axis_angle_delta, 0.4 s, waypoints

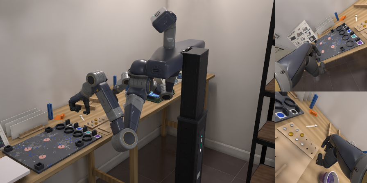R 482 -115 86, 0 -1 -100, 100 5 0, 13, tips 17 27 106, 18 67 108, 6 43 74, -9 40 66, -21 39 59. L 322 380 273, 0 0 -100, -100 0 0, 15, tips 17 -26 107, 17 -68 108, 6 -44 74, -10 -40 66, -21 -39 60. Base. Camera -589 1463 934, 45 -82 -36, -88 -48 0

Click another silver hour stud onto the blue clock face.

right position: 1.4 7.2 -3.5; rotation: 0.66 -0.66 0.36 0.4; gripper: 1.3; thumb: 0.0 0.0 0.0; index: 0.0 0.0 0.1; middle: 0.0 0.0 0.0; ring: 0.0 0.0 0.0; little: 0.0 0.0 0.0
left position: 0.0 0.1 0.0; gripper: 1.5; thumb: 0.0 0.0 0.0; middle: 0.0 0.0 -0.1; ring: 0.0 0.0 0.0; little: 0.0 0.0 0.0
base: 0.0 0.0 0.0
